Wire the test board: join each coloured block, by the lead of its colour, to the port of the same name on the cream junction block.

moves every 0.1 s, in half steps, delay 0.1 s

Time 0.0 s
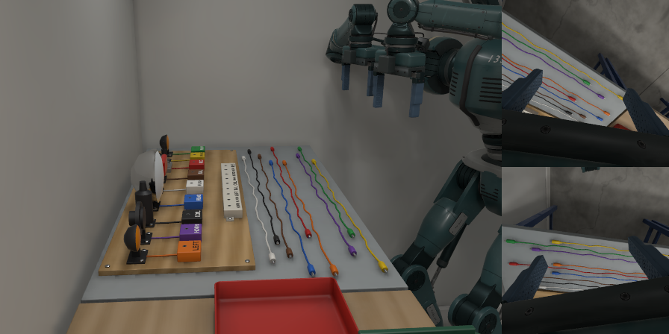C518 R584567623501600500543500410110e582540693 L586560529499600500542500409110e655518503

hold
B502502498
B508506492
B516511483
B524517475
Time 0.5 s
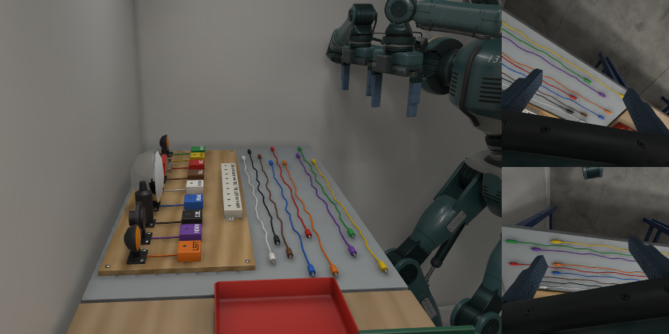C518 R583567623500600500542500409110e582540692 L583560529499600500541500409110e653518502

B531522468
B538525463
B543528458
B546531454
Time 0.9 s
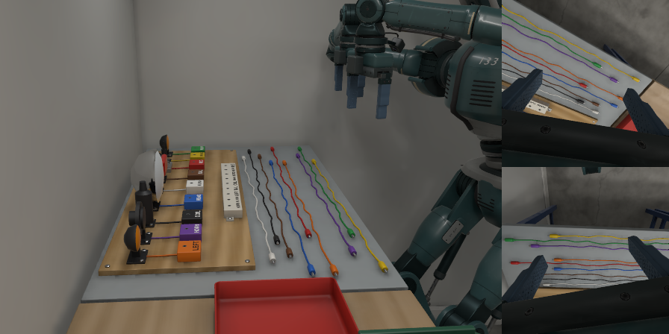C518 R575567618500600500532500405110e581540688 L565560525499600500531500405110e635518492

B548532451
B549532450
B549532451
B547531453
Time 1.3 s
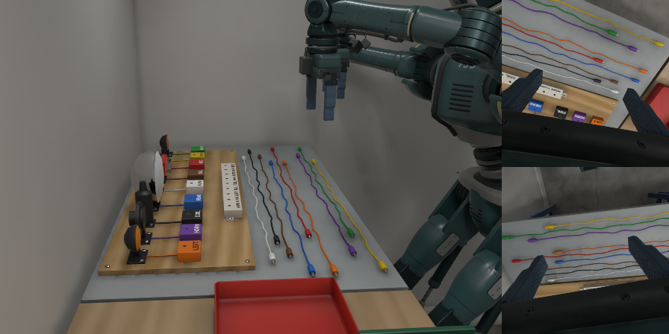C518 R563567613500600500517500401110e580540682 L539560523499600500516500401110e603518480

B543529456
B538526461
B532522466
B526518473
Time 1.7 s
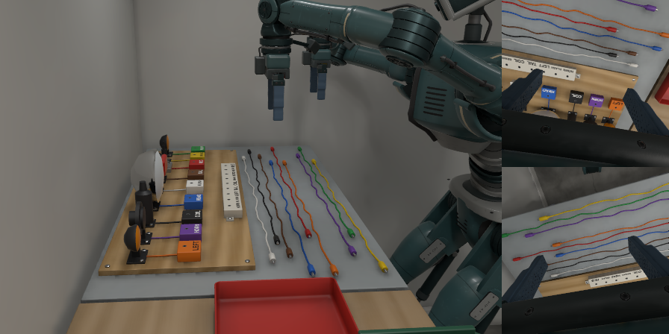C518 R552567610501600500504500400110e577540676 L516561524499600500503500400110e573518473

B519513481
B511508489
hold
hold
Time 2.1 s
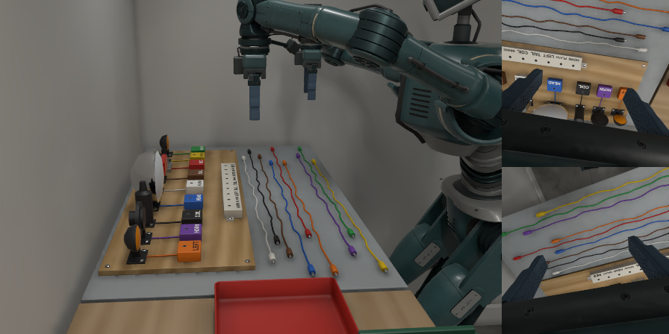C518 R547567610501600500499500400110e576540674 L507561525499600500498500400110e558518471

hold
hold
hold
hold
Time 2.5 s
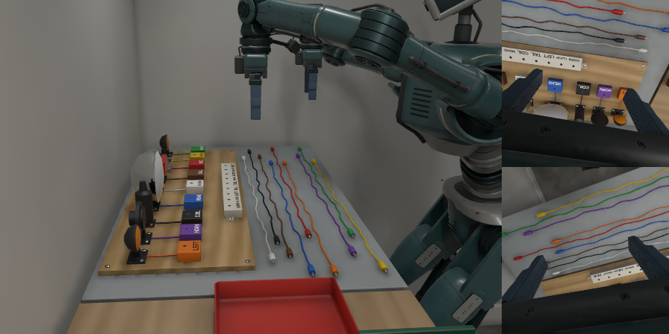C518 R548567610500600500499500400110e576540674 L508561525499600500498500400110e559518471

R496498503504506502494e502490500 L500498496498492504494
R487496508505514507483e508476501 L501498490493484507483
R480500514509524511500e514466504 L504502484489474509500
R474506519512530514484e512466501 L504508480486466512480
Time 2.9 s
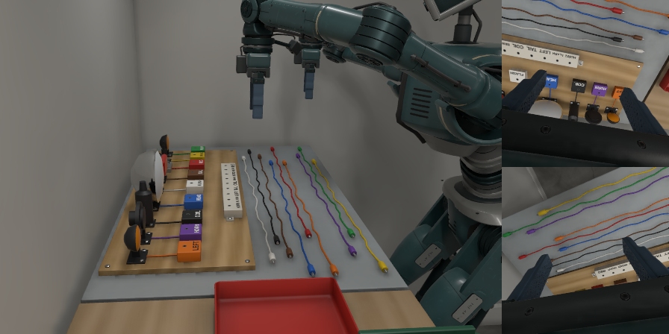C518 R546566611497600503491503400093e577538674 L508560524496600497507497400096e559517471

R467512524516536516500e510462497 L505518474484460516500
R460518527516540518483e507468495 L506524468482456516484
R456522531516540520500e499484494 L506528465480454516500
R451526534518540520484e493488491 L507532463480454518484
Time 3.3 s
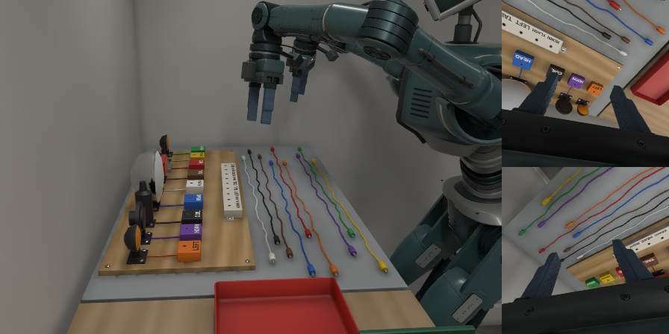C518 R538570617488598517463511408067e579530673 L509565517488598481539487409068e562514469

R447532536518540518500e486494486 L509536461482454518500
R445534538516540518484e482502486 L509540457482454518483
R445538540516540520500 L509544457482454518500
R443540539518540520483 L511548457482454516483
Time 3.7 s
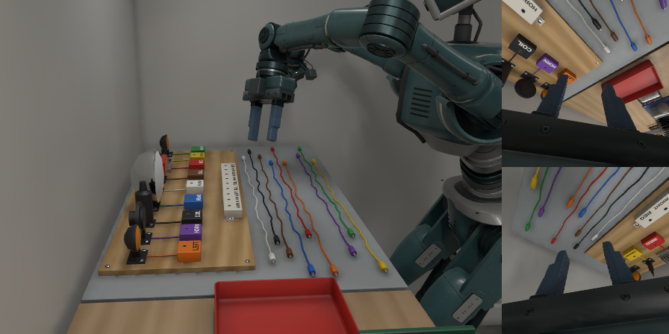C518 R526577625482592535434515426042e576529671 L511573508485591462570483431043e562513469

R445542538518538518500 L511550457482454516500
R445542538518538518486 L509550457480454518486
R447544536518540520500 L509552461480454518500
R451548534518540520497 L509554463482454516497
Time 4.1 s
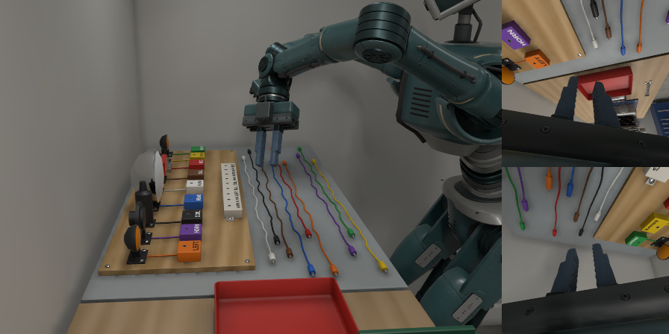C518 R514587634483583552413513452020e570532666 L513584499490583445592486463020e560516470

R456548531516540518500 L506552465482454516500
R460550527516538518500 L506554468482456518500
R465552524514532516500 L505558472484462516500
R469554520511524511500 L505556476487470510500
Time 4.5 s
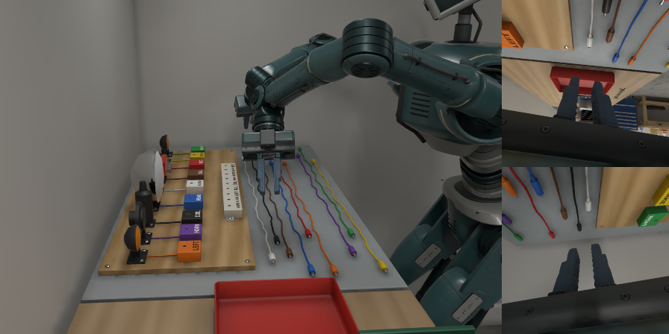C518 R504598641490574567402504481018e562538657 L514597491501574433600496497019e555523475

R480546512505514507500 L504548484493482507500e486526514
R491534505 L503538492498492504500
R498516502500500502500 L502520498
R500506500
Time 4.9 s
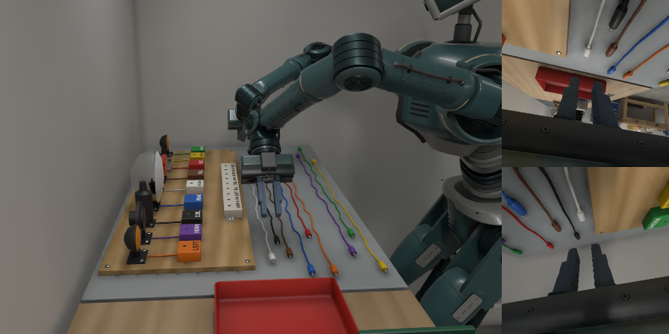C518 R500607643494571570400500491018e558544652 L515607488507571429600500510019e552529477

R500500500500500500500
hold
R500502500 L500502498
R501514510 L502514484
R499530522 L502528470
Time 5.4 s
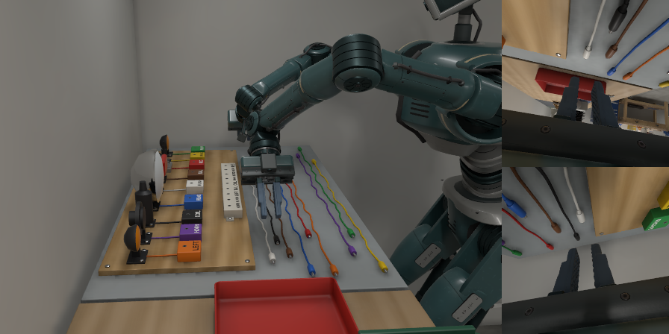C518 R500607643493571570400500491018e558545652 L515607488507571430600500510019e552529477

R497544528 L502540464500498500500e501534472
R496550530 L502550464e502544468
R499548522 L502550470e501538478
R500544514 L500546480500500500500e500536486
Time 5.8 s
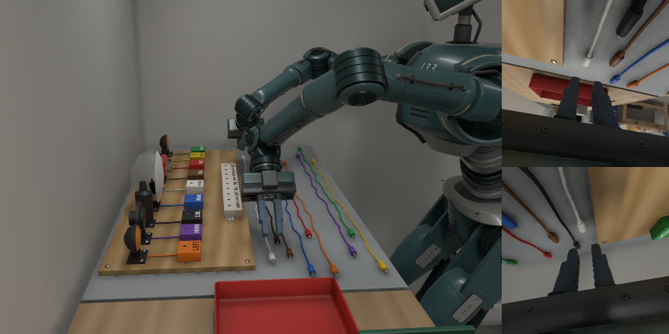C518 R500616649494571570400500491018e558549654 L515615481507571430599500511019e552536472

R499536508 L501538488e499534490
R498528504 L501530494e499528494
R500520502 L500520496
R500514500 L500512498
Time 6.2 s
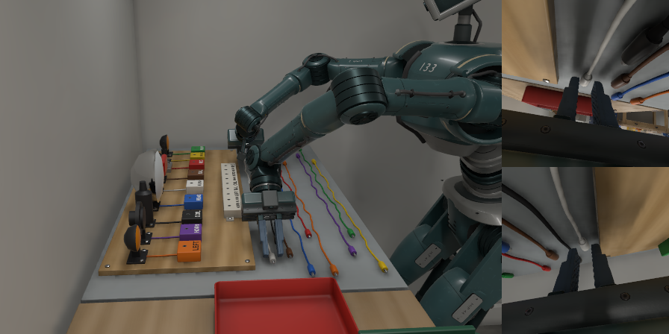C518 R500624651494571570400500491018e558553653 L516624478508571430599500511019e552543470

L500508500
hold
hold
R500504504
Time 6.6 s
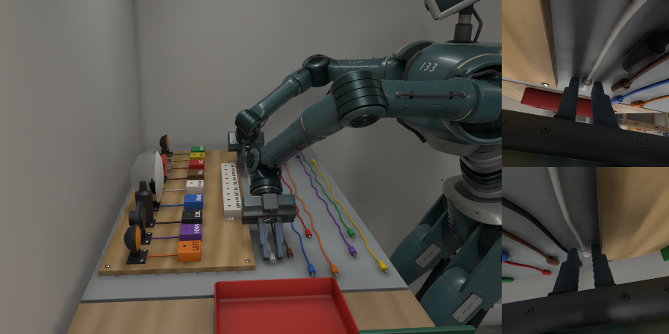C518 R500626651493571570400500491018e558554653 L516625477507570429599500511018e552544470

R499508508
R499508506
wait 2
R500502504 L500504504
L497502508
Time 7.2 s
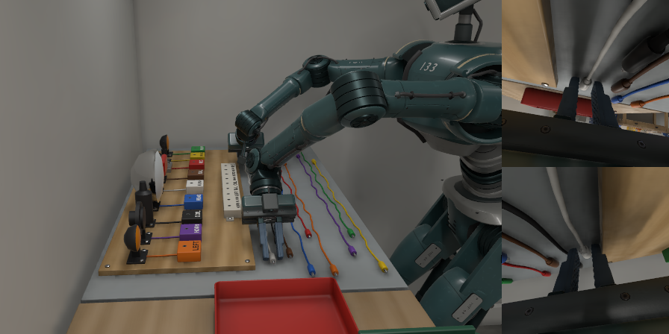C518 R500626652493571570400500491018e558555653 L516625477507570429599500511018e552544470

hold
R500502502500500500482 L499502508502500500482
hold
L500502504
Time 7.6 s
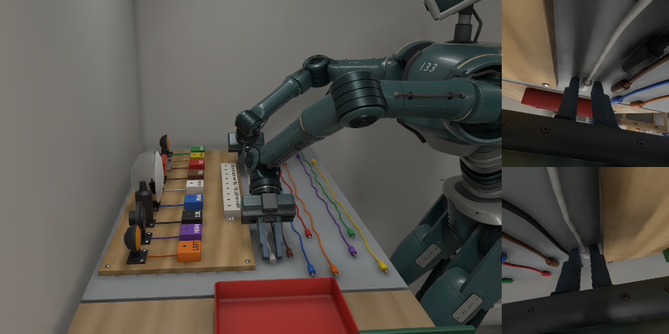C518 R500626652493571570400500491012e558554654 L515625478508570429599500511013e551544470

hold
R498498500 L500498502
R498480496 L500482504
R499458490498502502500 L499460510502498500500
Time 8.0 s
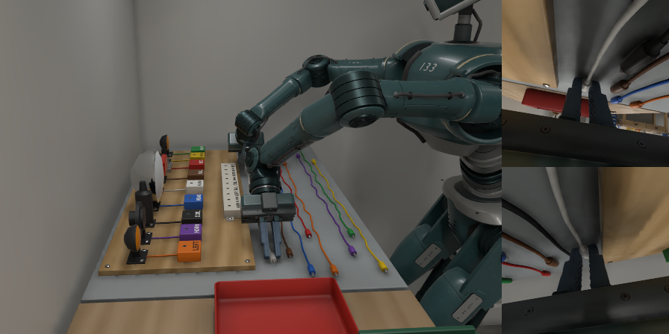C518 R500626652494571570400500491011e558554654 L515624479508571430599500511011e551544471

R499438474491508507500 L499438522509494507500
R497426459480514512500 L498426532516488514500
R494430451470520516500 L499430538526480521500
R492442447463524520500 L501442544531476526500
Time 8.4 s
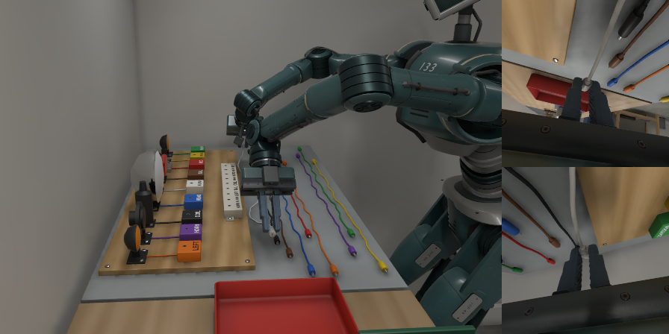C518 R499612645493577563400493499011e559548655 L515610484506578437598507518011e554537468

R491452439461526521500 L500452548533474528500
R490458434461526523500 L498460550535474528500
R488466432461526523500 L497466554535474528500
R486470430461526523500e507490507 L497472556535474530500
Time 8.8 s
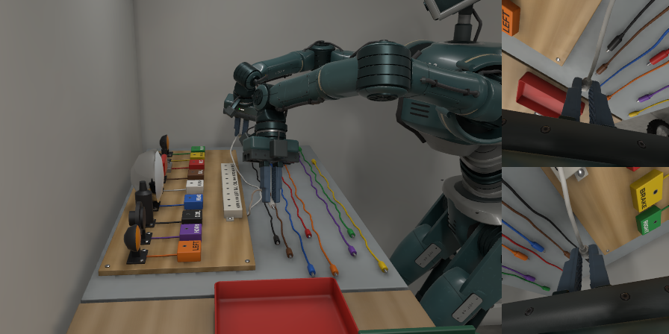C518 R497601631489591539405479523011e561544658 L515600495497592460589520540011e559531460

R485474426461526523500 L497476558535476530500e519490478
R485478424461526523500 L497480560535476528500
R485484424459526523500 L497484560535474528500
R483488423459526523500 L495490560535474528500
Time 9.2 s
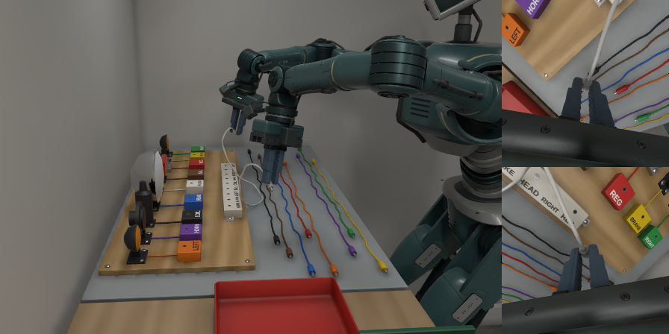C518 R494596615478596514417474549011e562543658 L514595508481597484574525562011e563529455

R481490425461524523500 L495492558535476528500
R481494427461524523500 L495494556535474530500
R480496429461526523500 L491498553535474530500
R480500433459526523500 L490502551535474530500
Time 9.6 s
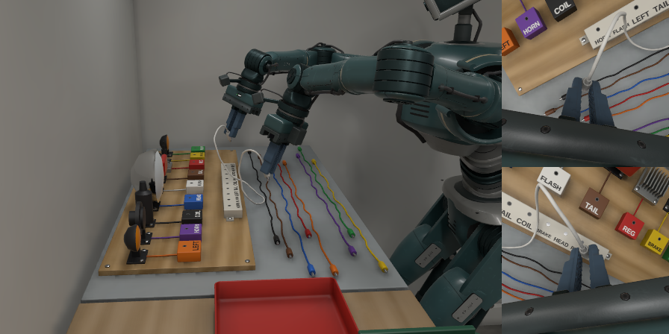C518 R490593598461592491433479571011e562547659 L513593521460592503554520581011e565531452

R479504437459526523500 L490504547535474528500
R479504443461526523500 L490506545535476528500
R476506447465522520500 L487508539531478526500e489524507
R474510452472518517500 L484510534526482521500
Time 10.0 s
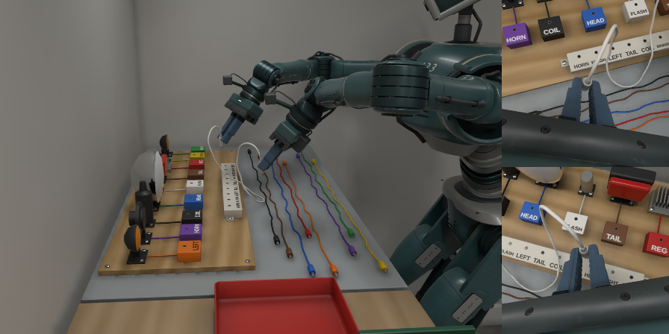C518 R485594584443578475452493587011e562553659 L511594531440578517535507593011e564536451

R474514465483512510500 L479512526514488514500
R476514479493506505500 L478514515507494507500
R485508490 L485510508
hold
